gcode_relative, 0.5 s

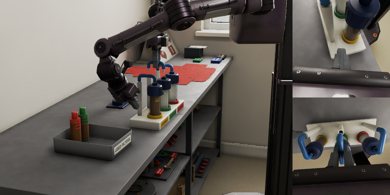R 439 66 222, 1 -1 -100, -31 -95 0, 11. L 514 217 95, -40 -51 -76, -79 62 0, 0. Base. Camera 375 1831 582, 6 -96 -27, -100 -6 -1

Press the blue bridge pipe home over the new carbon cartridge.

T1 G91 G1 X-0.4 Y-1.4 Z0.2 A0.0 B0.0 C0.0 S0.0
T2 G91 G1 X-2.0 Y-2.9 Z0.8
